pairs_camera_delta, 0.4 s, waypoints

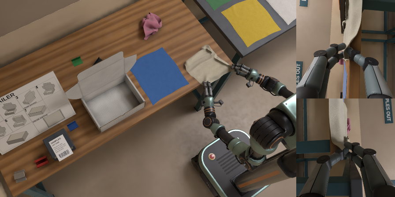R 504 -183 1902, -89 -43 14, 5 -40 -92, 0, tips 0 -1 145, 12 4 147, -12 2 147. L 330 -81 1850, -5 -92 40, -4 40 92, 0, tips 0 10 147, 12 -7 147, -12 -6 148. Base. Camera 2476, 6 -37 -93

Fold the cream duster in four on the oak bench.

R: position x=+0 y=-1 z=-3 rotation rx=-0.2 ry=+0.5 rz=-0.2 thumb thumb_x=+0 thumb_y=+20 thumb_z=-13 index index_x=+0 index_y=-17 index_z=-9 middle middle_x=+0 middle_y=-17 middle_z=-9 | L: position x=+0 y=+0 z=-2 thumb thumb_x=+0 thumb_y=-25 thumb_z=-15 index index_x=+0 index_y=+18 index_z=-9 middle middle_x=+0 middle_y=+21 middle_z=-11 | base forward=+0 left=+0 turn_left=+0.0
